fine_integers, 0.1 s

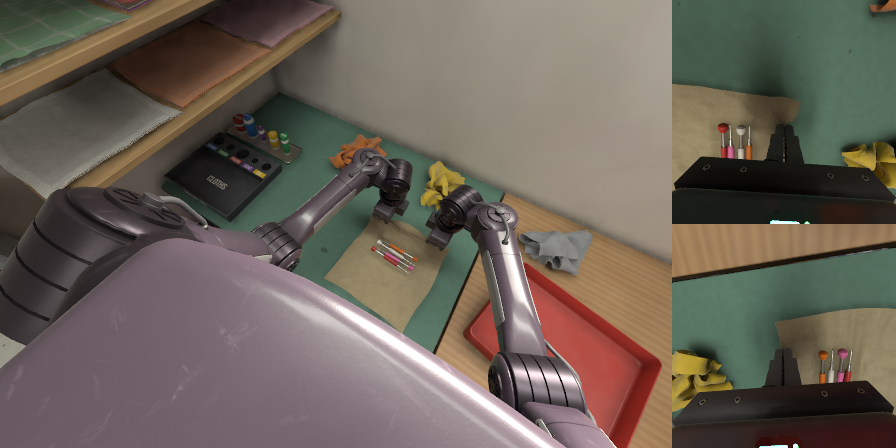R 557 6 53, 11 0 -99, -99 0 -11, 1. L 550 158 50, 12 0 -99, 99 0 12, 2. Base. Head 35 59. Camera 112 39 738, 41 29 -86, 57 -82 0
55679,645,5331,-21637,21673,-1257,112,54967,15801,5034,21596,21623,1289,197,0,0,0,6075,10367

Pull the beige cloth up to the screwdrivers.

54362,662,6635,-21122,21162,-2211,353,53869,15836,6120,21093,21120,2267,340,-6,27,1,6076,10366
